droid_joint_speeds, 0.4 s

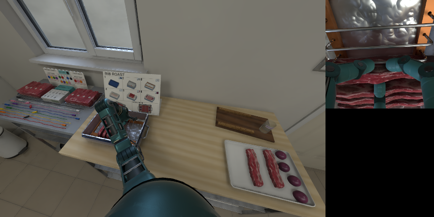R joints -33 40 80 -32 -102 -110, 551 266 68, 5 19 -98, -70 70 10, 28, tips 0 -18 149, 17 10 149, -25 15 152. Torso joints 604. Base. Head 0 47. Camera 110 0 699, 68 0 -73, 0 -100 0

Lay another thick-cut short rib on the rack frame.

[0.00, 0.01, 0.01, 0.00, -0.02, -0.01, 0.81, 0.000, 0.000, 0.000, 0.000, 0.000, 0.000, -0.003, 0.000, 0.000, 0.000, 0.000, 0.000, 0.000, 0.00, 0.00]
